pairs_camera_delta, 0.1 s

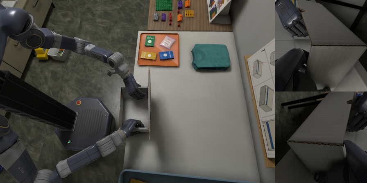R 5 210 867, 68 37 63, 8 -90 44, 4, tips 14 36 124, 21 55 123, 3 55 125, -12 55 121, -27 55 109. L 18 4 934, 70 29 65, 2 -92 39, 35, tips 15 -24 124, 21 -73 125, 4 -75 125, -12 -71 122, -28 -73 109. Base. Camera 901, -8 -39 -92

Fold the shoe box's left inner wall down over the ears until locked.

R: position x=+1 y=+3 z=+8 rotation rx=+0.3 ry=+1.5 rz=-0.9 grip=-4 thumb thumb_x=+5 thumb_y=+32 thumb_z=-15 index index_x=-1 index_y=-8 index_z=-4 middle middle_x=+1 middle_y=-10 middle_z=-5 ring ring_x=+1 ring_y=-4 ring_z=-2 little little_x=+0 little_y=+0 little_z=+0 | L: position x=+1 y=-2 z=+1 grip=-14 thumb thumb_x=+0 thumb_y=-8 thumb_z=-2 index index_x=+0 index_y=+9 index_z=-2 middle middle_x=+0 middle_y=+5 middle_z=-1 ring ring_x=+0 ring_y=+3 ring_z=+0 little little_x=+0 little_y=+3 little_z=+0 | base forward=+0 left=+0 turn_left=+0.0
